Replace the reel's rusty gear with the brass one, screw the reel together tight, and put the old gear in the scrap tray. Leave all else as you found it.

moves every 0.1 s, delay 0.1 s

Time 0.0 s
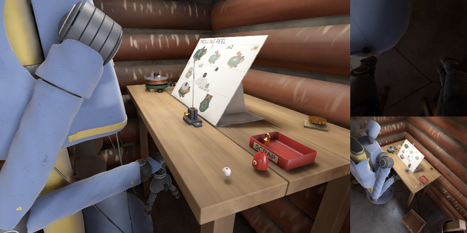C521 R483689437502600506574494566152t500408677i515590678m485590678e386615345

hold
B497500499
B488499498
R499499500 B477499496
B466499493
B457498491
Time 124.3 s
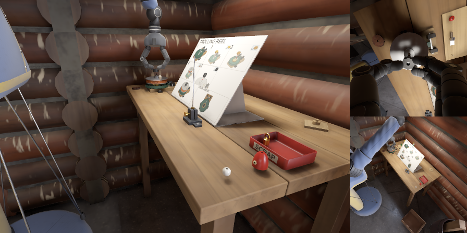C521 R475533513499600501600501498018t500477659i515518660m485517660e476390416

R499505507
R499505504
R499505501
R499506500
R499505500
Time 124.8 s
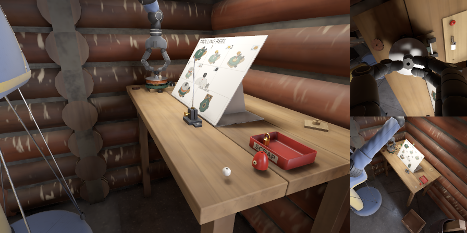C521 R475536515498600502600502498018t500477659i515518660m485517660e477393417

R499503501
hold
hold
hold
R499499501500521500500
R499499500500542500500e513517494
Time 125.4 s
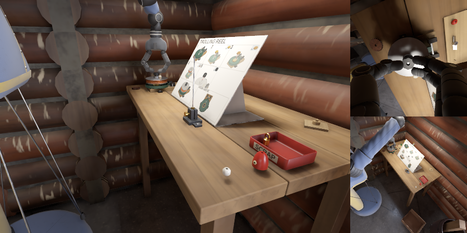C521 R475538514498600502600502498018t500477659i515517660m485517660e477394417

R499499500500551500500
R498499500500551499500
R498499500500551499500
R498499500500551500500
R498499500500551500500
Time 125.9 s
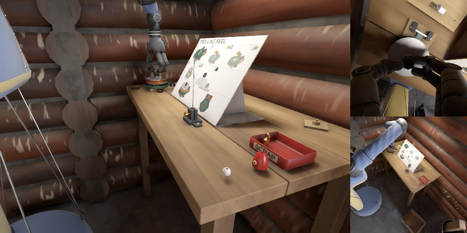C521 R475538514501600503563502422018t500477659i515517661m485517660e484403414

R498499500500551500500e508519499
R498499500500550500500t500517490i500485491m500486492
R498499500499550500500
R498499500499550500500
R498499500499550500500
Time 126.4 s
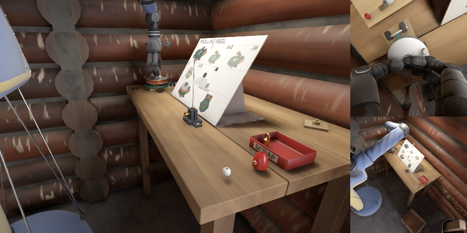C521 R474538514503600501473502404018t500477659i515517661m485517660e489413413

R498499500500551500500e505519501
R498499500500551500500
R498499500499550500500
R498499500499550500500
R498499500500551500500e504518500
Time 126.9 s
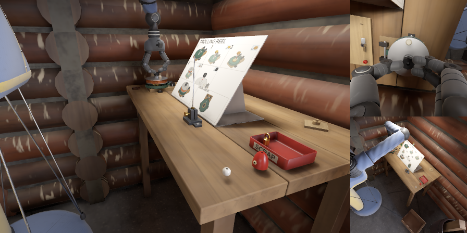C521 R474538514503600498406502466018t500477659i515517661m485517660e492423413

R498499500500550500500
R498499500500547500500
R498499500500545501500e500501501
R498499500500546501500e499497501
R498499500500548500500
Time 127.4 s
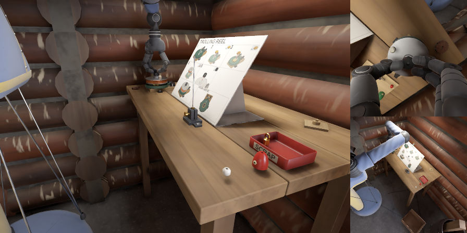C521 R474538515500600497415501553018t500477659i515517661m485517660e493429413

R498499500500548500500e503514499
R498499500500546500500e501500498
R498499500500545500500e500499500
R499499500500545500500
R499499500500544500500e503509497
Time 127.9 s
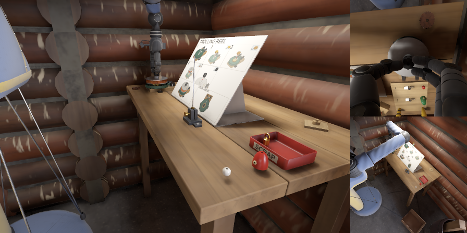C521 R474538515498600498487502599018t500477659i515517661m485517660e494431412

R499499500500543500500e501497497
R499499500500543500500e501500498
R499499500500539500500
R499499500500523500500
R499499500500508500500
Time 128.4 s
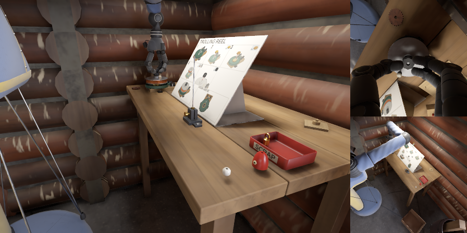C521 R475538515498600500562502579018t500477659i515517661m485517661e495433410

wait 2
Rt500512494i500489494m500490495
Rt500504499i500497499m500497499
Rt500499500i500501500m500501500
Rt500497500i500503500m500503500
Rt500496500i500504500m500504500
Rt500494500i500508500m500508500
